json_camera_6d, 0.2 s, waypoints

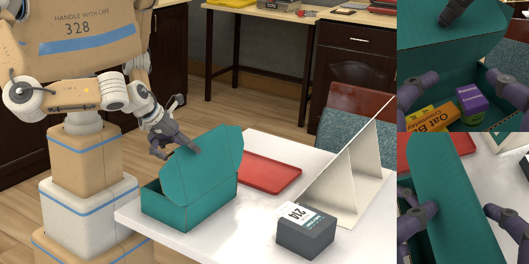R -19 38 1361, 61 53 58, 49 33 -81, 50, tips 0 -36 145, 0 30 146. L -67 67 1445, 39 46 -80, -92 15 -36, 52, tips 0 34 146, 0 -35 146. Base. Camera 816, 2 -91 -42
{"right": {"position": [-0.019, 0.038, 1.361], "rotation": [0.622, -0.781, 0.061, 0.489, 0.326, -0.809], "gripper": 0.050, "thumb": [0.000, -0.036, 0.145], "index": [0.000, 0.030, 0.146]}, "left": {"position": [-0.067, 0.067, 1.445], "rotation": [0.045, -0.876, -0.481, -0.919, 0.153, -0.364], "gripper": 0.052, "thumb": [0.000, 0.034, 0.146], "index": [0.000, -0.035, 0.146]}, "base": [0.000, 0.000, 0.000]}

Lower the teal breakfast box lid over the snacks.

{"right": {"position": [-0.015, 0.044, 1.362], "rotation": [0.606, -0.791, 0.087, 0.488, 0.283, -0.826], "gripper": 0.050, "thumb": [0.000, -0.037, 0.146], "index": [0.000, 0.030, 0.146]}, "left": {"position": [-0.072, 0.058, 1.470], "rotation": [0.044, -0.869, -0.493, -0.929, 0.146, -0.341], "gripper": 0.050, "thumb": [0.000, 0.034, 0.146], "index": [0.000, -0.033, 0.147]}, "base": [0.000, 0.000, 0.000]}
